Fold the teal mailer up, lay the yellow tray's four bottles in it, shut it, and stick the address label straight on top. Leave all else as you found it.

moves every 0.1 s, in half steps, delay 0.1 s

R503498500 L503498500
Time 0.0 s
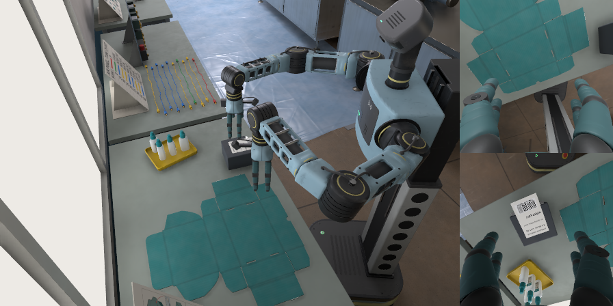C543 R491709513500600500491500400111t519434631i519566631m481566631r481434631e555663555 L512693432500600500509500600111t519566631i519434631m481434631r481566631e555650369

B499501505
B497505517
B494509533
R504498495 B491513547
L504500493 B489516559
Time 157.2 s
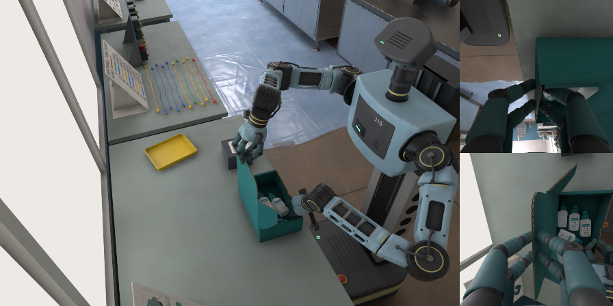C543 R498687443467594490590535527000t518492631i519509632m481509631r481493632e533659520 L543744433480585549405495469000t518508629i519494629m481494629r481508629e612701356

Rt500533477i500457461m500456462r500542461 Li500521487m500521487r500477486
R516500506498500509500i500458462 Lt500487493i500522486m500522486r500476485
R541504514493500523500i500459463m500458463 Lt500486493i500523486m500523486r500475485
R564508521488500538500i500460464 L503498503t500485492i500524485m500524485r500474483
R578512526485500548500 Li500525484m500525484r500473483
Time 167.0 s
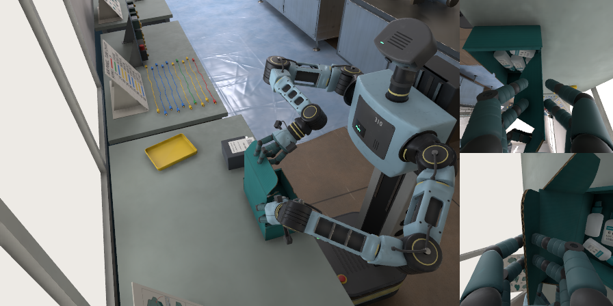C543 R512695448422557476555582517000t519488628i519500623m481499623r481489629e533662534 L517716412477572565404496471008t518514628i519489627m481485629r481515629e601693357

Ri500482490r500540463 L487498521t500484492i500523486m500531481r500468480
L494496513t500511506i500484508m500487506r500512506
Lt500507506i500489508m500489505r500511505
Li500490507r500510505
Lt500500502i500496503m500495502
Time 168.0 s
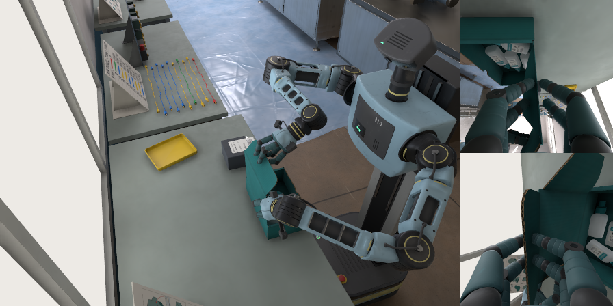C543 R512695448421557476555582516000t519488628i519500623m481500624r481488629e533662534 L515715415477572566404496472004t518510631i519490631m481480631r481518631e599693359

Lt500495500i500502500m500499500
Lt500488494i500517491m500519493r500481492
Lt501477485i500533476m500536480r500464479
Lt501470477i500542462m500546467r500456467
Li500542461m500535475r500466473
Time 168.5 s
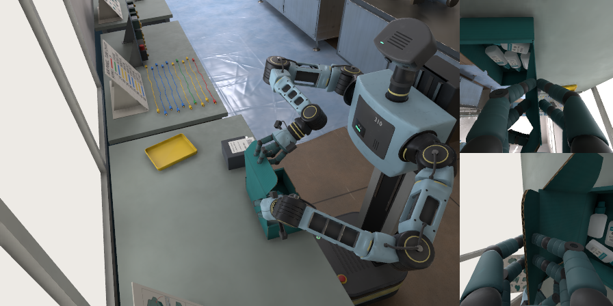C543 R512695448422557476555582516000t518488628i519500623m481500623r481489629e533662534 L515716415477572565404496471000t519505630i519493630m481491627r481508628e599693359

Lt500472479m500531478
Ri500483490m500482490r500540461 Lt499477484i500537470m500525485r500472481
Lt499481488i500531478m500519490r500477486
Lt499478485i500536471m500523486r500473482
Lt500475482i500539466m500527482r500470478
Rt500520488i500487494m500487493r500534473 Lt500472479i500541461m500531478r500466473
Rt500507497i500495498m500495498r500514493
R509498502t500499500i500501500m500501500r500499500
R546484511502500491500t500497500i500503500m500503500r500497500 Li500540463m500530479r500467474
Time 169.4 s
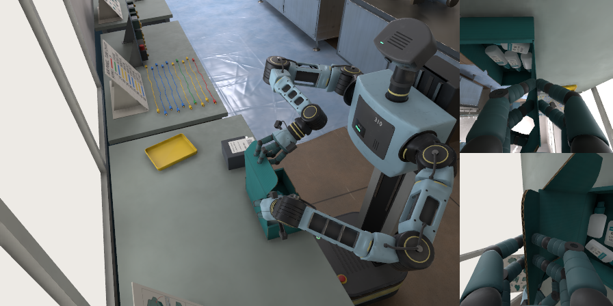C543 R512695448422557476555582517000t518487628i519500623m481500624r481487630e533662534 L515716415477572566404496471000t519505629i519494630m481491628r481507628e599693359

R581470529502500483500t500500499i500501500m500501500r500500499
R577460567499496467500t500499499i500502500m500502500r500500499 Lt500475483i500538467m500527483r500471479
R545458606493490451500t500494501i500511503m500512503r500494500 Lt500472480i500541462m500531479r500468475
R502460643483484437500t500492502i500516505m500517505r500492501 Lr500467474
R469468659477480429500t500493503i500517506m500517506 Lt499476484i500537469m500525485r500473481
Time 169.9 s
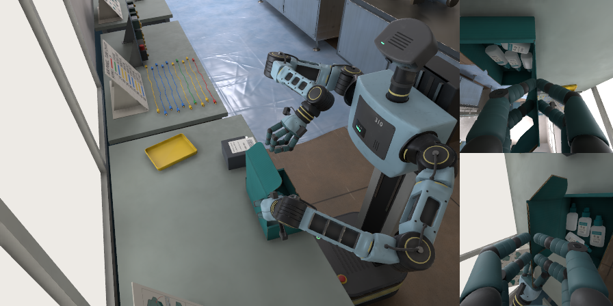C543 R523688462440574471573566518012t518481629i519509626m481510626r481482630e536662551 L515715415477572566404496471000t519505629i519494630m481491628r481507627e599693359

R432496638470478428500t500496502i500513504m500513504r500495501 Lt499480487i500532475m500519490r500478486
R400530601466476430500i500508503m500508503r500497501
R374558570462476432500t500499501i500505502
R359574557462478434500i500503501m500503501
R357584550462480437500
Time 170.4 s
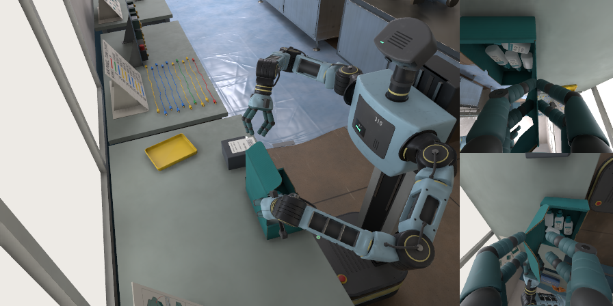C543 R504695483490583446594526522030t518477631i519523631m481523631r481477631e549674573 L515715415477572566404496471000t518506630i519494630m481490628r481507628e599693359

R368588541462480443500
R415594503473486461500i500501500e456540432
R465592464
R498570453
R508542464
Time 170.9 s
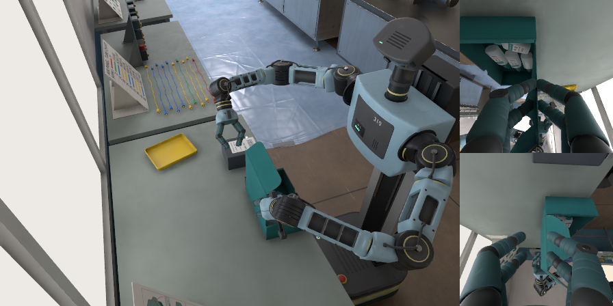C543 R488713482517572432596504529031t518476631i519524631m481524631r481477631e542682562 L514716415477572566404496471000t518506630i519494630m481490628r481507628e599693358

R507520483
R504508493
Li500533475m501519491
hold
hold
R525498496501502496500
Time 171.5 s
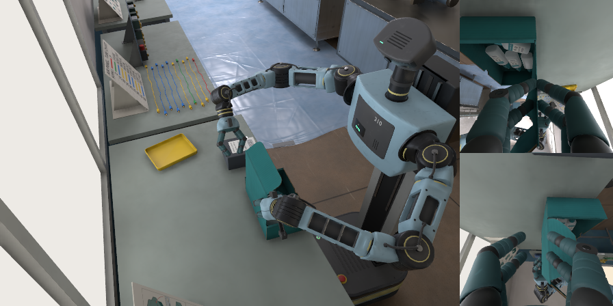C543 R488715480517572433596505529031t518476631i519524631m481524631r481477631e542683562 L515715415477572566404496471000t518506629i519494630m481490628r481507628e599693358

R546500490501504493500
R552500487
R546500487
R536498486
R530498484
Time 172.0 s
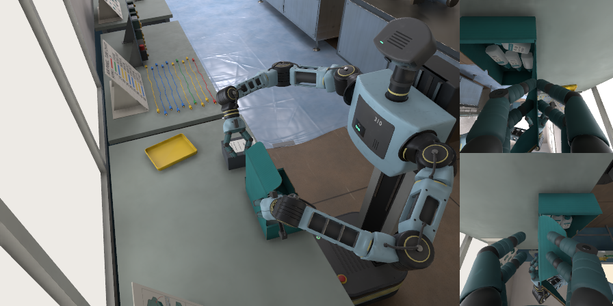C543 R496715478517572433596502527031t518476631i519524631m481523631r481477631e544683566 L515715415477572566404496471000t518506630i519494630m481490628r481507628e599693358

R527500481 Lt500478486i500534472m501521489r500476484
R524498479 Lt500475483i500537467m500525485r500472480
R520498477m500502501 Lt500472480i500540462m500529481r500469476
R517498475 Lt500471479i500541460m500531479r500468474
R514500472
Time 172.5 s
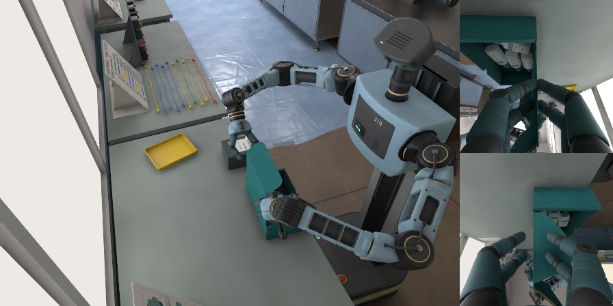C543 R500715474518572433596501527031t518476631i519524631m481523631r481477631e544684566 L515715415477572566404496472000t518506629i519494630m481490628r481506627e599693358

R511500472t500501500m500501500 Lm500531480
R508500470t500507498i500491498m500492498r500508498
R506498468t500514496i500481494m500481494r500519494
R502498467t501522491i500467485m500468485r500533485
R498498469t500518492m500472486r500528486
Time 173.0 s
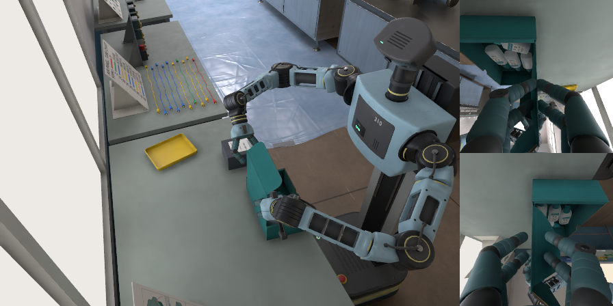C543 R502716468518572433596501527012t518486629i519514628m481516629r481484629e542684562 L515715415477572566404496472000t518506629i519494630m481490628r481506627e599693358

R499498477t500492504i500510505m500506503r500494503
Rt500489505m500512505r500487506
Rt500496505i500508507m500511505r500488506
Rt500502501i500501503m500504502r500495502
hold
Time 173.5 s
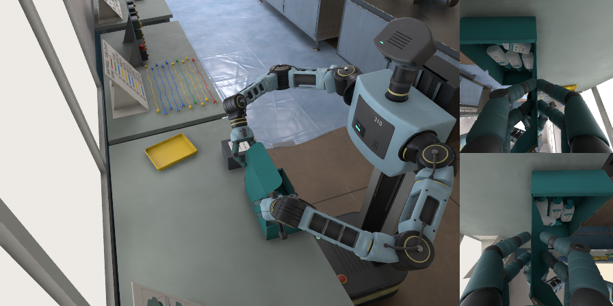C543 R502715465518572433596501527014t518484631i519514631m481519631r481482631e541684560 L515715415477572566404496471000t518506629i519494630m481490628r481506627e599693358

Rt500500499i500495500m500499500
Ri500494500 Lt500474482i500539463m501527484r501470477
Rt500499500i500494500 Lt500478486i500534471m501519490r501477484
Ri500494500 Lt500479488i501533474m501517492r501478486
Rt500510496i500487493m500484494r500515494 Lt500478486i501535471m501520490r501476484
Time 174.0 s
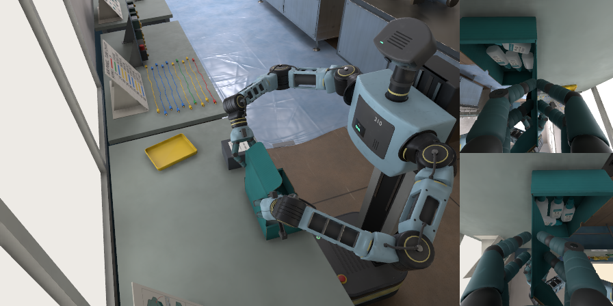C543 R502715465518572433596501527006t518485631i519507631m481519632r481482631e541684560 L515715415477572566404496471000t518506629i519494630m481490628r481507627e599693358

Rt500516492i500479486m500474488r500525488 Lt500479487i501534472m501519491r501477485
Rt500517492i500479486m500473487r500525488 Lt500477485i501536469m501523488r501474482
Rt500517491i500477483m500476487r500524487 Lt500475484i500538467m501525486r501473481
Rt500519490i500473479m500481489r500526484 Lt500474482i500539464m501527484r501471478
Rt500521488i500469475m500477486r500530480 Lt500472479i500541459m501531480r501468474
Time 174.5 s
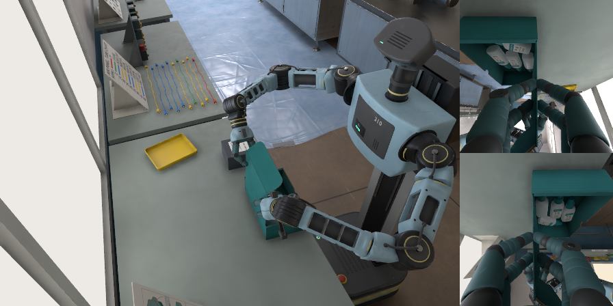C543 R501716465518572433596501527000t519491628i519502628m481507627r481491628e541684560 L515715415477572566404496472000t519506629i519494629m481490629r481506627e599693358

Rt500524486i500467471m500473482r500533476 Lm501531480
Rt500526484i500464466m500470478r500536472 Lt500472480m501531480
Lm501531480
hold
R497498497 L498498499500498500500
R485498490497496500500t499522486i500466469m500467473r500536471 L491500495500496500500
R474498488497494500500 L484500491500494500500
R466498484497492500500t499521486 L478500489500492500500
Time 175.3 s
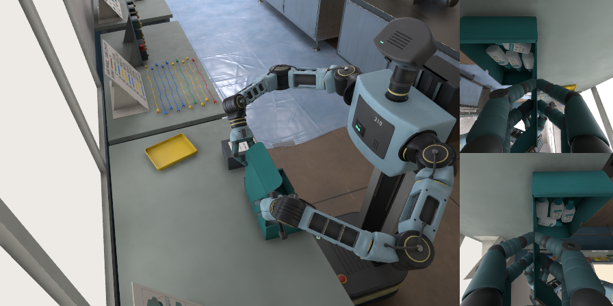C543 R500716464518572434596501527000t519494627i519501628m481507627r481491628e540684558 L514715414477572565405496471000t519506629i519494629m481490629r481506627e599693359

R477498487495494506500 L485500492498494506500
R498500496493496517500i500466468 L504500501494496519500
R522502506488498529500 L525502508489498530500
R539506513486498541500t499521487 L539506513487498542500
R546510514482498548500 L545510516485500548500
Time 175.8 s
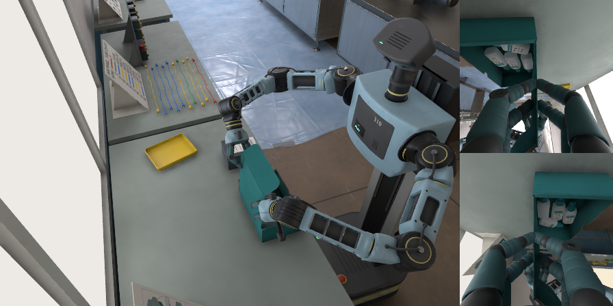C543 R498716463512572432594512530000t519494626i519501628m481507627r481491628e541685560 L513716413467571562407484468000t519505629i519494630m481490629r481506627e604693356

R549516517481498552500 L549516517482500554500
R548520515479498554500 L548520515481500555500
R548524515481498552500 L546524517482500554500t499473481i501541458m501530481r501468474
R542526513482498548500 L541526514483500549500e572490481
R536526510484498542500 L535526512486500543500
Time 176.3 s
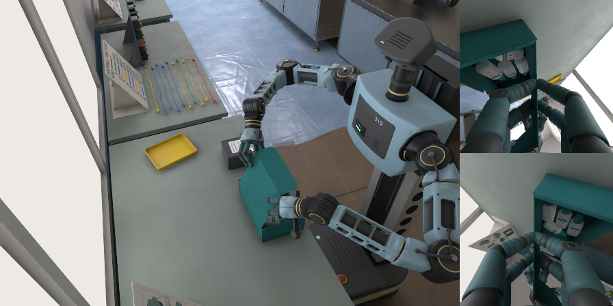C543 R506720466487563423582550527000t519494626i519501628m481506627r481491628e553686575 L522719416441561553420447472000t518506629i519494629m481490629r481506627e622693350

R527520508488498532500 L526520510489502533500t500485492i501526483m501516492r501482489
R517512505491498519500 Lt501500500i500500501m500501500r500501500
Lt500502500i500498500m500498500r500502500
Lt500503500i500496500m500496500r500504500
Lt500503499i500496499m500496500
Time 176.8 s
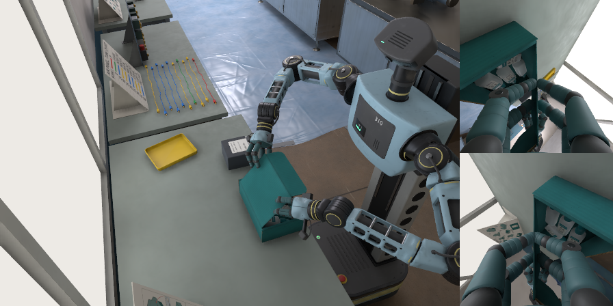C543 R510723467476554420572566523000t519494626i519501628m481506627r481491628e557686579 L526722418431552551430432476000t519508630i519492630m481488629r481509628e628692349

hold
Lm500499500
Lr500498500
L507502495t500506501i500493501m500494501r500504502
L516508488498500499500t500508501i500492501m500492501r500506502
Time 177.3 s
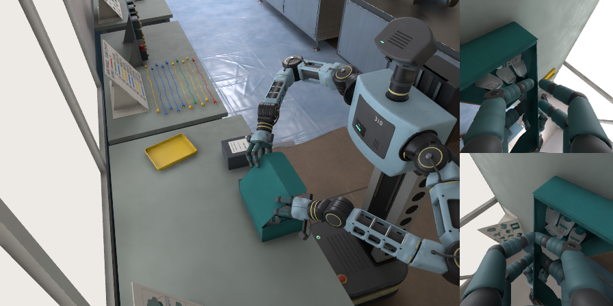C543 R510722467476554420572566523000t519495626i519501628m481506627r481491628e557686580 L526722418432552551430432476006t519511629i519489629m481484629r481511628e628692349

L524512476498502499500t500510502i500490502m500488502r500510503
L526510464i500493501m500489501r500509502
L524504449t500504501m500491501
L521498433m500500501
L519472436496498483500t500504500i500496500m500503500r500505500
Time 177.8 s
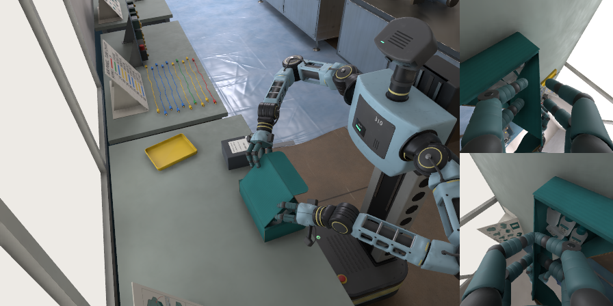C543 R510722467476554419572566523000t519494626i519501628m481506627r481491628e557686580 L530724411432553551430433477026t519521631i519478631m481470631r481521631e636686347

L517430454487492457500m500505500r500504500
L515400486479486433500t500505500i500495500m500501500r500506500
Rm500468474 L512388516471480421500r500504500
L508398552464476417500t500505500i500495500m500496500r500505500e301494538
L503414591457474419500
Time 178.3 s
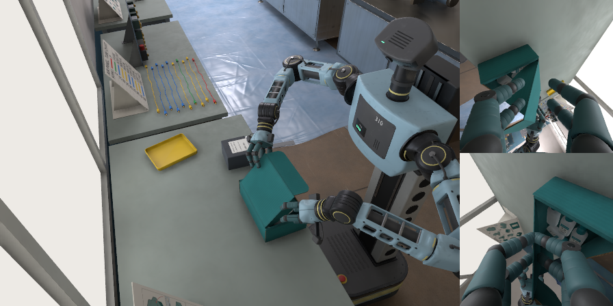C543 R510722467476554419572566523000t519494626i519501628m481506627r481491628e557686579 L533710405453579540412460477037t519527631i519473631m481473631r481527631e619684348

L496440622452474431500t500505500i500494500m500495500r500505500
Re498502499 L491470641453480448500t500504500r500504500e304426623
Re498502499 L484498646458486466500t500505500i500494500m500495500r500506500e349410626
L481518640463490478500t500504500e385414628
Re497498497 L485522614472494486500e419440610
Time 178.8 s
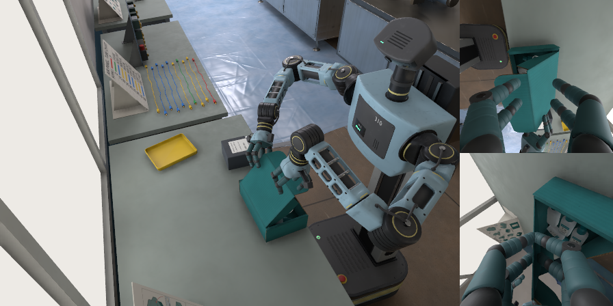C543 R510722467477554419572566523000t519494626i519501628m481506627r481491628e557686580 L532702430488599508405491470050t519533631i519467631m481467631r481533631e580670371

L489518576e451464577
L496508541493498499500e476480543
L500504516e492490515
hold
Lm500499500
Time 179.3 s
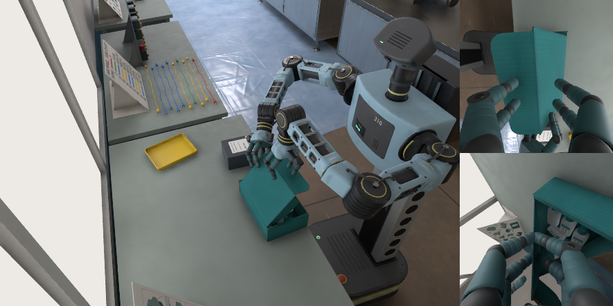C543 R510722467477554419571566523000t519494627i519501628m481506627r481491628e557685580 L530705443493600497405492469054t519535631i519465631m481465631r481535631e574665381

hold
Rr500536470
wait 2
L503500497
L502500494
hold
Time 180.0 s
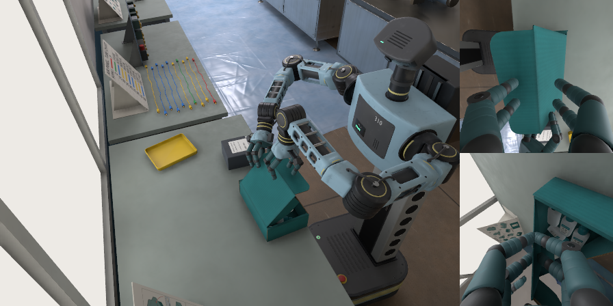C543 R510722467477554419571566523000t519494627i519501628m481506627r481491628e557685580 L530705443493600498405492469054t519535631i519465631m481465631r481535631e574665381

hold
hold
hold
L503514503500496497500
L506532505501492496500
L508544509501490496500
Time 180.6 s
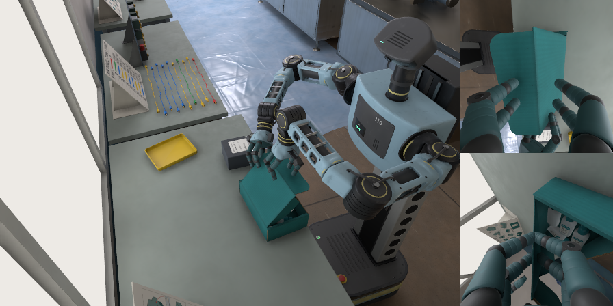C543 R510722467477554419571566523000t519494627i519502628m481506627r481491628e557685580 L530706443493600497406493468054t519535631i519465631m481465631r481535631e574666381

Rt499517490i500471477m500474482r500530479 L509546511503490497500
Rt500506497i500490494m500490495r500511495 L506534508
Rt500499500i500502500m500501500r500499500
Rt500498500i500503500m500503500r500497500 L503506500
Rt500499500
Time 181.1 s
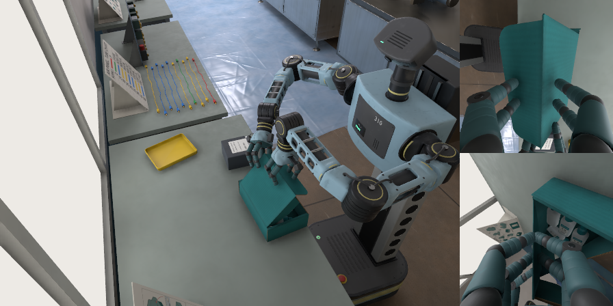C543 R510723467477554419572566523000t519493627i519503629m481508628r481489629e557686580 L531713445496600498407495463054t519535631i519465631m481465631r481535631e574669381

hold
R503498500t500497501i500506500m500503500r500497500
R505502512501492498500t500493502i500511501m500506501r500494501
R507504525501486498500t499489503i500514501m500510502r500490501
R501504538t499490503i500512502m500511503r500489502 Li500499500
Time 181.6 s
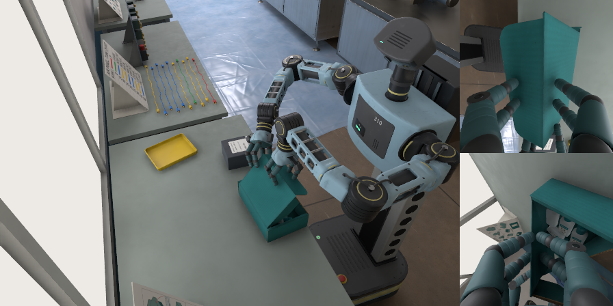C543 R510723468479554419571565525007t519488628i519511629m481515629r481483630e558685580 L531713445496600498407495463054t519535631i519465631m481465631r481535631e574669381

R493502547500492500500t499493502m500511502r500490501
R481498558t500496501i500505501m500505501r500496501
R464496565505494504500i500501500m500501500r500500501
R435498549525466517500t500504499i500493498m500491498r500509498 Lm500499499
R411502523545436534500t500500501i500500501m500496500r500504500
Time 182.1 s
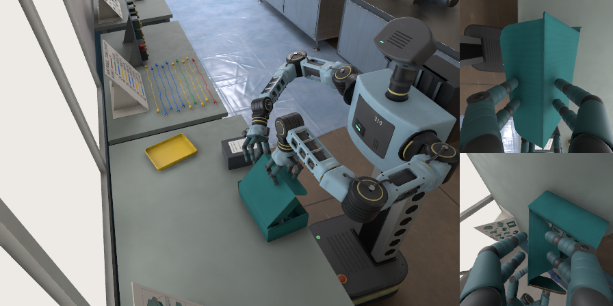C543 R506723479483556419569565531026t519479631i519521631m481525631r481474631e562683583 L531713445495600498407495463054t519535631i519465631m481465631r481535631e574669381

R407512479550414544500t500506498i500491497m500490497r500510497
R416526442544406547500t500498501i500503501m500501501r500500501
R433538409531406546500 Lm500501501
R446546391520408544500
R457552382512412540500
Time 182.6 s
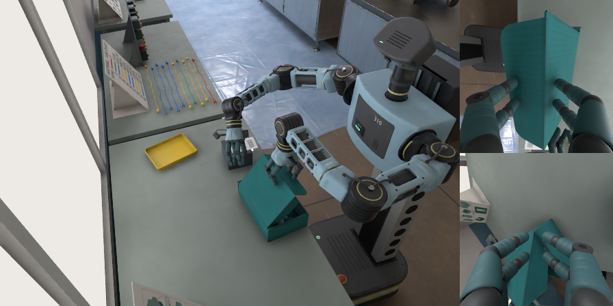C543 R489729472509575435514564576023t518480631i519519630m481520631r481480631e540690556 L531713445496600498407495463055t519535631i519464631m481464631r481535631e574669381

R468554379508422534500 Li500501500
R498550381506446524500
R527546393504472514500
R533532423
R526518456 Li500501500
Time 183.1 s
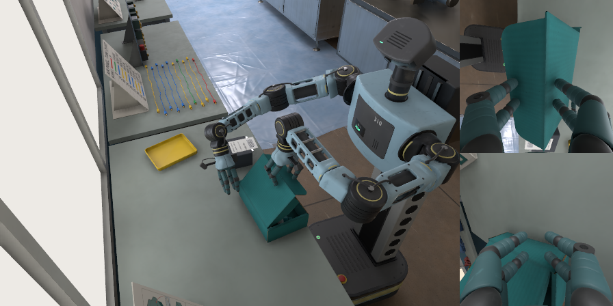C543 R487739449522580445470559575025t518479631i519520631m481521631r481479631e534691528 L531713444496600498407495463055t519535631i519464631m481464631r481535631e574669381

R513508479
Lm500500499
hold
R503498500
hold
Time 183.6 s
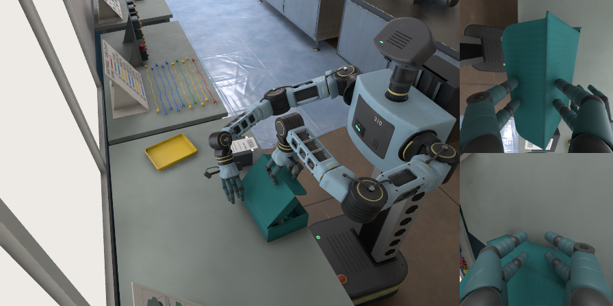C543 R489741445521581445470559575025t518479631i519520631m481521631r481479631e534692527 L531713444496600498407495463054t519535631i519465631m481465631r481535631e574669381

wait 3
L502500501
hold
hold
R519506472500496500500
R533514447500494500500 L504502501499500502500t500499500i500502500m500501500r500498500
R543514442500494500500 L509514502494498516500i500501500r500499500
R541510459 L511526502486496531500t500495500i500505500m500505500
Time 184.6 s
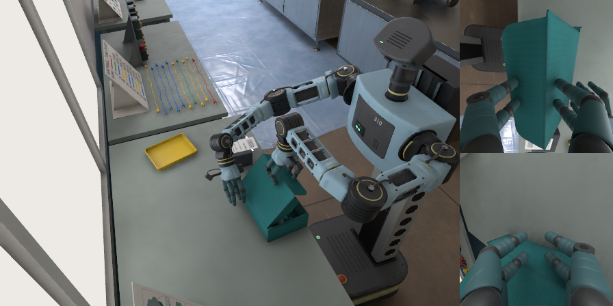C543 R492742440522581445468559574025t518479631i519520631m481521631r481479631e535693523 L531713445495600498407494463054t519535631i519465631m481465630r481535631e574669381

R530504478 L514532502483496541500t500494499i500510499m500509499r500491499
R517502493 L511534502482496545500t500494499m500510499r500490499
L511532502480496547500t500494499i500510499m500509499r500490499
L510530501480498547500
L511530502480500547500r500495500
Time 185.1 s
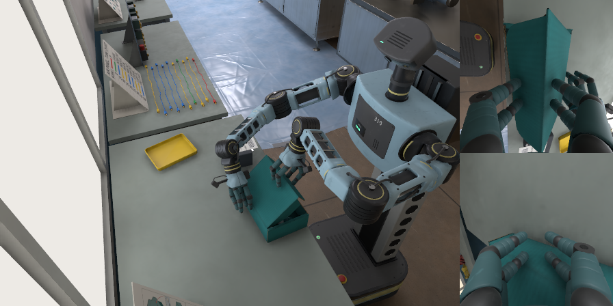C543 R496743436522581446467559574025t518479631i519520631m481521631r481479631e535694523 L533720445466593485415463463042t519529630i519471631m481471630r481529630e574668381

L511532502482500545500t500499500i500504499m500504500r500498500
L510530504484500536500t500501500i500501500m500501500r500501500
L509528502489500525500t500501500i500499500m500499500r500501500
L507526501494500513500t500500501m500499500
L506526500t500499500
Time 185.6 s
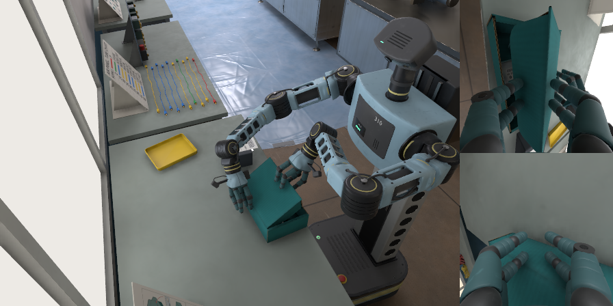C543 R496743436523581446467559574025t518479631i519520631m481521631r481479631e535694523 L534725446443578475428438469040t519528630i519472630m481472630r481528630e572669385

L506524502501500498500
L506524502504500490500
Rm500499500 L506522502506500484500
L507522501509500478500t500503500i500498500m500498500r500502500
L510518504515500465500r500502500
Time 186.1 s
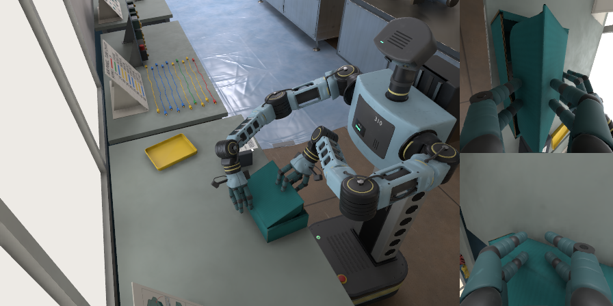C543 R496743436523581446467559574025t518479631i519520631m481521631r481479631e535694523 L536730446447581477425442468042t519528630i519469631m481470630r481529630e572672384

L513514503522498450500t500506500i500497500m500497500r500505500
L516512506526498440500t500505500m500498500
R499496504 L517514505529500437500t500506500i500496500m500496500r500506500
R480484523 L514524505529500440500
R462468546500504500500 L512534505525500447500t500503500m500498500
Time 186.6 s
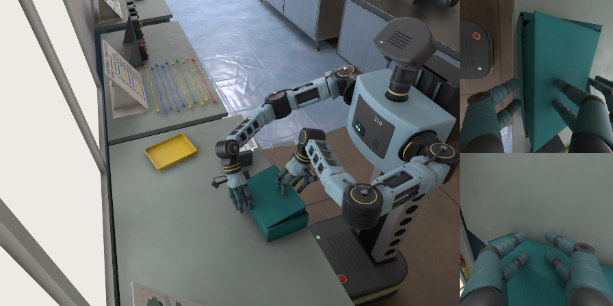C543 R496743437523581446467559574025t518479631i519520631m481521631r481479631e535693523 L539734447480597490411478461054t519536630i519466631m481466630r481536630e574677380

R464446575505518497500 L507530504516500464500t500501500
R478426598512536492500m500501500 L506512502509500481500t500498500r500499500
R499410613516552488500e501452623 L507480498r500498500
R514404624519564485500e513448634 L506452487t500496501i500502501m500501501r500496501
R521400628517570483500 L497434452502500507500t500493500i500512499m500512499r500488500
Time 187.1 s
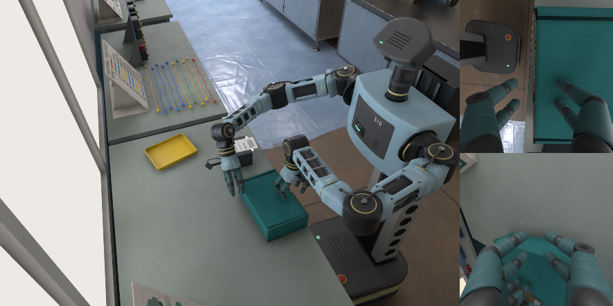C543 R490730454514583447486555582025t518479631i519520631m481521631r481479631e535686543 L541736448500600500408500460054t519536630i519465631m481465630r481537630e575679379

R524400627516574482500 L486430413507500514500t500484498i500525495m500525495r500476496
R522398626513576482500 L478434380511500521500t500497500i500505500m500505500r500495500
R522404618510572485500 L474436360511500523500t500488498i500515496m500515496r500484496
R518432585506552490500 L471436354512500526500t500504502i500491502m500491503r500507502e602476406
R513464546 L471436354510500525500t500502501i500496502m500496502r500502502
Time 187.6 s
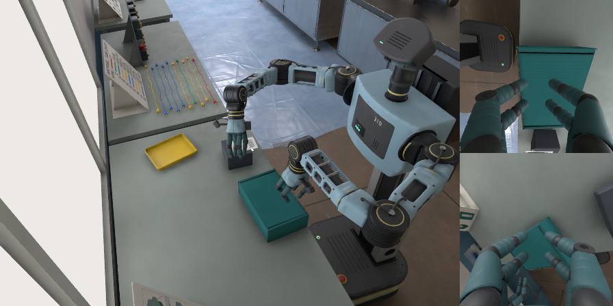C543 R493710480497588452536546581025t518479631i519520631m481521631r481479631e544676566 L537722428488599506409492460026t519524630i519481629m481481629r481520629e591674361

R505486515 L471438360510500525500t500503502i500493503m500492503r500506503
L475444371510500522500i500497501r500503501
R501498498501500498500 L483460405507500517500t500499500r500501500
L492476442504500511500
L497488476
